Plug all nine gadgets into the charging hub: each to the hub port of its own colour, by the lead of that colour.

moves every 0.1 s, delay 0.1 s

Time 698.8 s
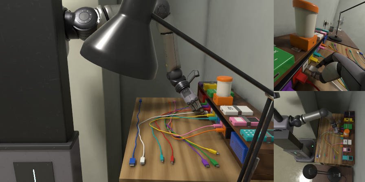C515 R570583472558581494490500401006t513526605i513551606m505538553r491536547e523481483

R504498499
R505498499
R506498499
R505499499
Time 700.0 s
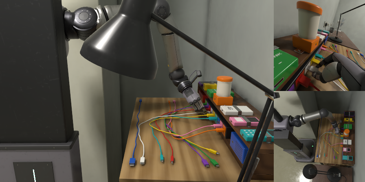C515 R573583471558581493490499401004t512528604i513551606m505538553r491536547e523482482

R505500502t506536480i508464477
R506501503500500500500t507536480i508463477m500500499
R507501504494500500500
R508502504490500500500t508535480
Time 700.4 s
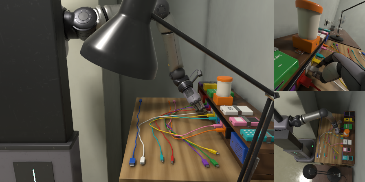C515 R573583471558581496490502401003t511529604i513551606m505538553r491536547e523481482

R508500504
R508498502499499499500
R506497501506499499500
R505496500510499499500
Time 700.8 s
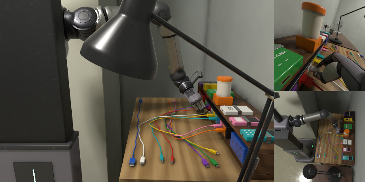C515 R574583471558581491490496401002t509530603i513552606m505538553r491536547e524484481

R505499501
R506502502501499499500
R506503503494499500500t512533481
R506502504490499500500
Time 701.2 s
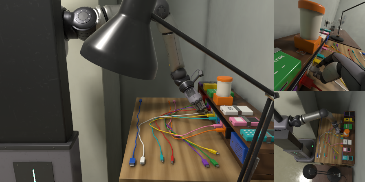C515 R574583471558581496490502401002t509530603i513552606m505538553r491536547e523482482

hold
R506498502499500499500
R505497501504500499500
R502497500
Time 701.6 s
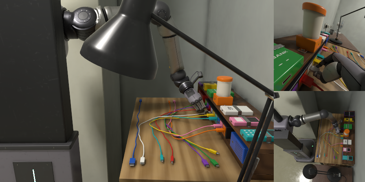C515 R574583471558581490490495401002t510530603i513553606m505538553r491536547e524485481

R501498500
hold
R501499500
hold
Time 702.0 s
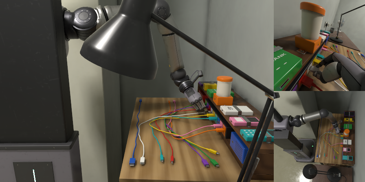C515 R574583471558581493490498401002t511530603i513552606m505538552r491536547e524482482

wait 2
R501499500t506518493i504478491
R499499500501499499500t499500500i500499500
R496500500501496499500t500499500i500502500
R492501500501493499500t500498500i500503500
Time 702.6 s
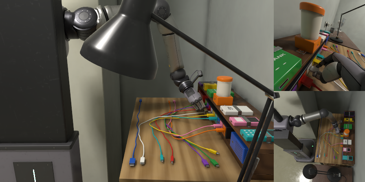C515 R574583471558581493491499400005t510528604i513554606m505538552r491536547e524482482

R488502500501494500500t501497499i500503499
R487502500t501495500i500504499m500500502r500499502
R489502500i500502499m500497504r500498505
Rt501497501i500500499m500499507r500498506
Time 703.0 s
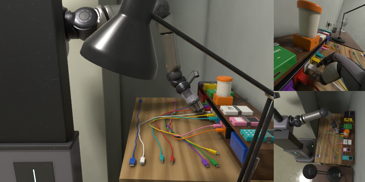C515 R571584471559581498496500400010t511525603i513558606m505537553r491536548e523481484

Rt501499501i500498500m500499506r500499505
Rm500500503r500500504
R498499500m500500502
Rt501500500m500500502
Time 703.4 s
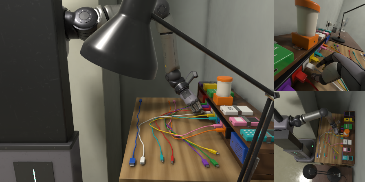C515 R570584471559581498497500400011t512523604i513557605m506536560r491534554e523481484

hold
hold
R499500499500499498500t500505500i500495500m500501501
R499501499500499497500
R498501498i500494500
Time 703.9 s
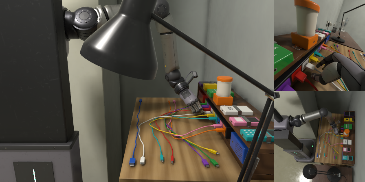C515 R570584471559581498497500400009t513523604i513556606m506536561r491534555e523481484

Rt500504500i501494500
R499500499500500499500t500504500i501494500
R499499500t500504500i501494500
Rt500504500i501494499
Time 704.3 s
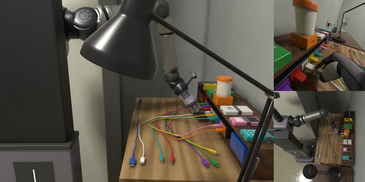C515 R570585471561579498497500400001t513529604i513548606m506536562r491534555e523481484

Rt500505500i500497499
R502498502500502501500t501504499i501494498
R504497504500504503500t501511496i502487496m500500498r500500498
R506497505t502517493i504481492m500500497
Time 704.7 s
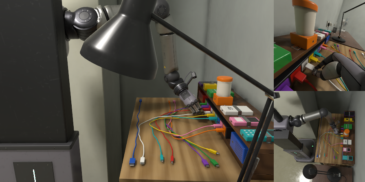C515 R570585471561579498497500400000t512531605i514546606m506537562r491534555e523481484

R507498504i504480491r500500498
R508499504t503517493i504480491m500500497r500500498
R510499504r500500498
R511499504m500500497r500500498
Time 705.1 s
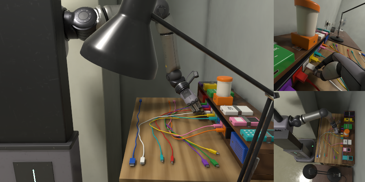C515 R570584471558581496493500400000t511533604i514545606m506537559r491534553e523482483

R513499505r500500498
hold
R512499503m500500498r500500498
R507499501500499499500
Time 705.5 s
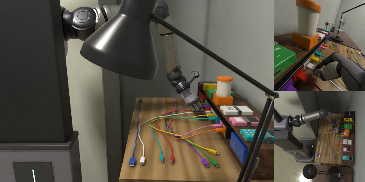C515 R571584472558581496493500400000t511534604i513546606m506537556r491534550e523482483

R501499498m500500498r500501498
R499499498
hold
Rm500501499r500501498
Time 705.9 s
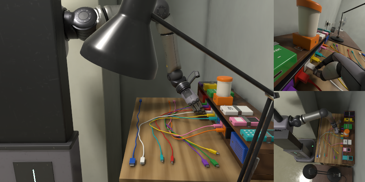C515 R571584472558581496493500400000t512534604i514545606m506537554r491535548e523482483

hold
R501498500
hold
Rt502514495i503483493r500500501
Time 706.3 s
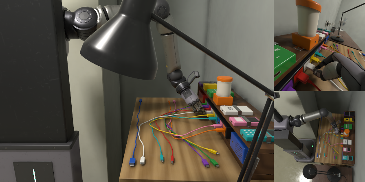C515 R571584471558581496493500400000t512534604i514545606m506538553r491536547e523481483

R500499501t501504498i501494497m500499504r500499504
Rt501493500i500507499m500500506r500498507
R500500501t501489500i499511499m500499508r500500506
R496494501t501488501i499512500m500498504r500499505
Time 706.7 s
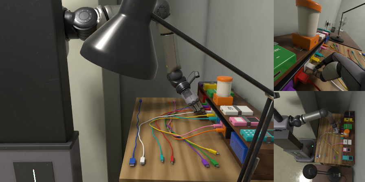C515 R571584472558581496493500400000t512531604i514548605m506537558r491534552e523481483

R490483500t500493501i499511500m500499503
R480475495499496502500i500505500m500500502e490470510
R471473484497490505500i499500500e486464512
R460477468493481510500i500498501e485466512
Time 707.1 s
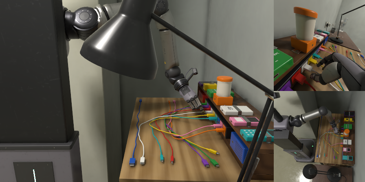C515 R568580471558581497496499400013t513521605i513559605m506536562r491534555e522477485

R451485450489472516500i500498500e487474509
R444491438486465520500e492482503
R439495432484462523500e499493494
R438497433483461524500e505503489
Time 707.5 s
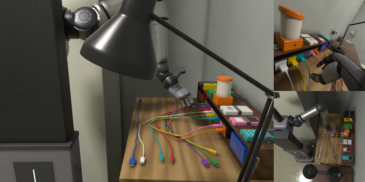C515 R553575456544590502527489404012t513521605i513557605m506536563r491534555e518467488

R439499437481461525500e509514489
R441501441478462524500
R444503445475463523500
R447505447473465522500
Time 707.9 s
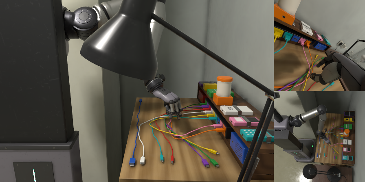C515 R533575435519598495567483428012t513521605i513557605m506536563r491534555e520470485

R449506449471465521500
R450506449470466520500
R450507450469465520500
R451508451471468519500
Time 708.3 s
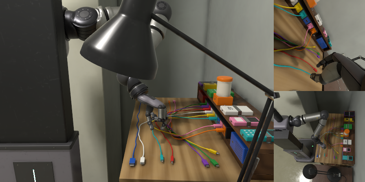C515 R516577418502595468593486465012t513521605i513557605m506536563r491534555e524484479

R454511455474471517500
R461515461480478512500
R469521469488486507500
R478520479
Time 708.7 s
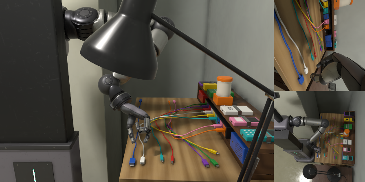C515 R502581403500583444600498497012t513521605i513557605m506536563r491534555e526499464

R487514489498498501500
hold
hold
hold
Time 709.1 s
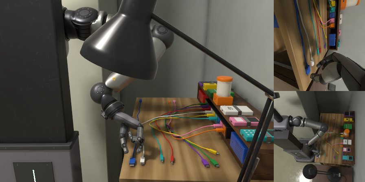C515 R498585398501581441600499501012t513521605i513557605m506536563r491534555e524506455

hold
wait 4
R500505502
R500511502500500501500
R500517502
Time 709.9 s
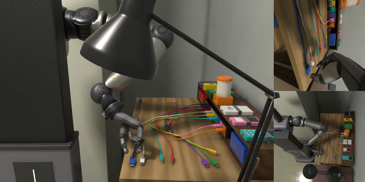C515 R498586398501581441600500501012t513521605i513557605m506536563r491534555e524507455

R499518501
R499513501
R499507501
hold
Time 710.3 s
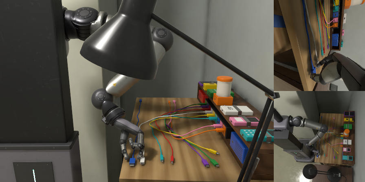C515 R498591399500581441600500501012t513521605i513557605m506536563r491534555e523509453

hold
hold
R499501500t500505499i500497500
R498502500500499499500t500506499i500496500
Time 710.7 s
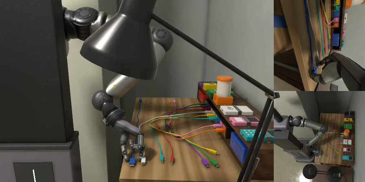C515 R498592399500581441600500501012t513521605i513557605m506536563r491534555e523509453

Rt500505500
Rt500504500i500496500
Ri501495500
R499499500t501504500i501494500
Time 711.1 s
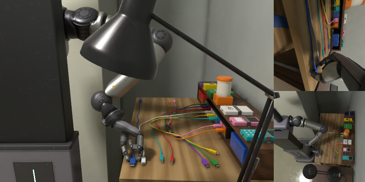C515 R498592399501581441600500501006t512526604i512555605m506536563r491534555e522510452

R499489499t501504499i501495499
R499477496500498500500t502510497i502489496m500500498r500500498
R500463486499491500500t501515494i502485494m500500497
R503457479500484500500t501510497i501492497r500500497
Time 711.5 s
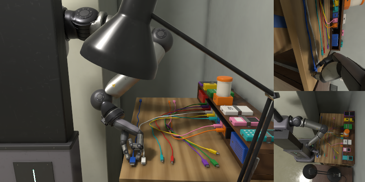C515 R498590398501581441600500502005t513527605i513553606m506536562r491534555e523509453

R518461487500476500500t500507498i501494498m500500497
R534470503500471500500m500500497r500500498
R549480522500468500500r500500498
R557487534500467500500t501507498m500500497r500500498
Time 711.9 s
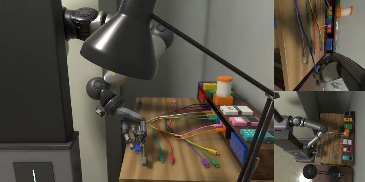C515 R503578394514581443597500524004t512528604i513553605m506536558r491534552e523505452

R561490539500467500500
R562492541500467500500m500500497r500501498
R562493541500467500500
R562493542500467500500
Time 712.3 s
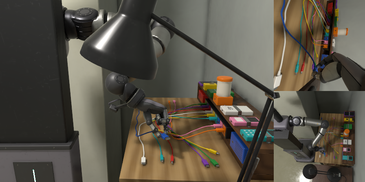C515 R523574405533581452582500557004t512528604i513553605m506536555r491534550e526499462

R561495544500467499500m500501499r500501499
R557498547500467499500
R549504554500467499500e498486517
R541510559500467500500e499488515
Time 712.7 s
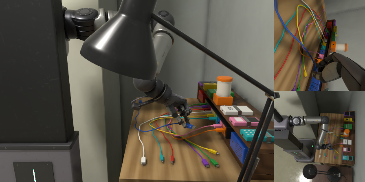C515 R543573419548581467557500582005t512528604i513553605m506537554r491536548e526494471

R533515561500468500500e498488511
R528518558500471500500
R527517546500476499500
R528515531500481499500
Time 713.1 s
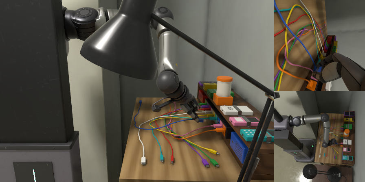C515 R556577438557581486525500597005t512528604i513553605m506537553r491536548e526490475

R530513518500486500500
R529511509500490500500
R521507504500494500500
hold
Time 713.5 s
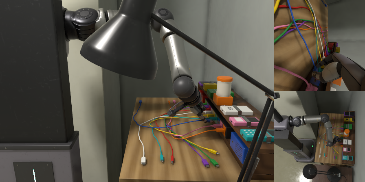C515 R565582446558581496506500600005t512528604i513553605m506537553r491536548e526492473

R503501501
hold
hold
hold
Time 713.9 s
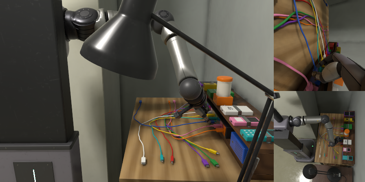C515 R568583446559581498504500600005t512528604i513553605m506537553r491536548e526493472

R500499500
R501500499501500499500
R503500498
R505500499
R505499499
R505499500
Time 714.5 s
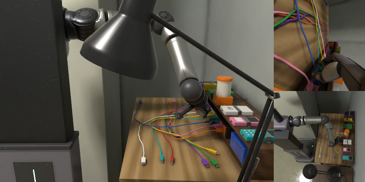C515 R570583446559581499504499600005t512528604i513553605m506537553r491536548e526494471

hold
hold
Rt500509497i501492498r500500499
Rt500511497i501490497
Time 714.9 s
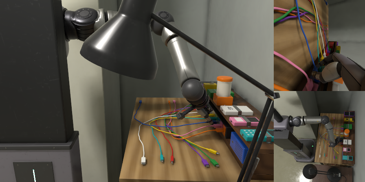C515 R571583446559581499503499600005t513528604i513553605m506537553r491536548e526494470

Rt500512496i502488496m500500499
Rt500513495i502486495
R502499500502500500500t501523490i504477490m499500500
R503500498506500499500t504534481i507467481
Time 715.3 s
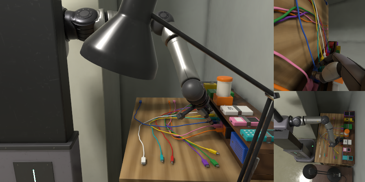C515 R571583446559581499504499600004t513528604i513553605m506537553r491536547e526494470

R504500498505500499500i507466480
R505501498500500500500
R506501500493500500500t504533481
R507501501489500500500r500501500
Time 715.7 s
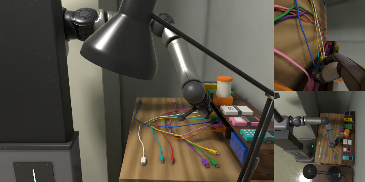C515 R571583445559580502503495600002t513530604i514552605m505537553r491536547e526496468

R507500501492500500500
R507498500499500500500
R507497498506500499500
R506498497510500499500
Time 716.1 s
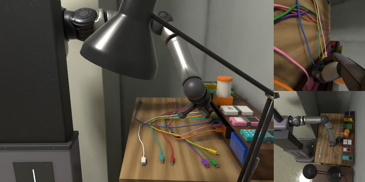C515 R572584445559581496503503600002t515530604i514552605m505537553r491537547e526494470

R506500498
R506502499500501499500
R506503500494501499500
R507503501489501499500
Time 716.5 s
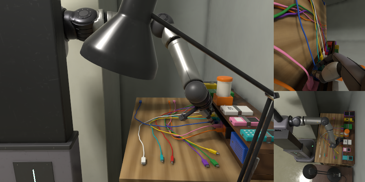C515 R572583445559581502503495600002t515530603i514553605m505537553r491537547e526496468

R507501501
R506499500499500500500t501532482m500501499
R504498499504500499500
R501498499
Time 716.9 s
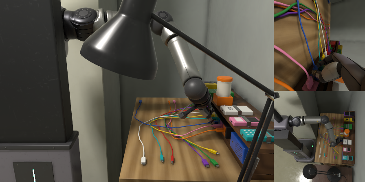C515 R573584445559581496503503600002t515530603i513553605m505538553r491537547e526494470

R500499500
R500499501
R500499501
hold
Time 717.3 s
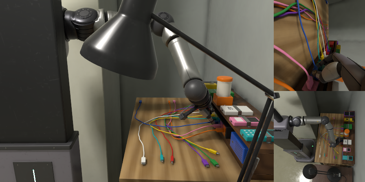C515 R572583445559581499503499600003t514530603i513553605m505538552r491537547e526495469

hold
R502499500504500500500
R504499499506500500500
R505500498503500500500
R507501499497500500500
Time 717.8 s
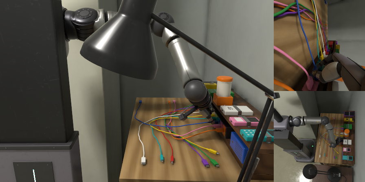C515 R572583445559581501504496600003t514530603i513553605m505538552r491537547e526496468

R507502500491500500500
R507501501489500500500
R507499500495500499500
R506498499502500499500
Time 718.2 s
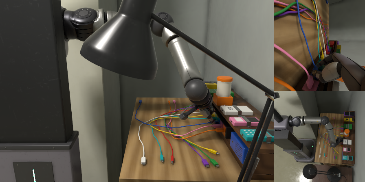C515 R573584445559581497503501600003t514530603i513553605m505538552r491537547e526495470

R506498498508500499500
R505499498510500499500
R505501498504501499500
R504502499498501499500
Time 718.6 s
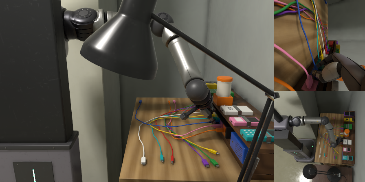C515 R573583445559581501503497600003t514530603i513553605m505538552r491537547e526496468

R502501501495501499500t500532482i506465479
R500500501
R500499501
hold
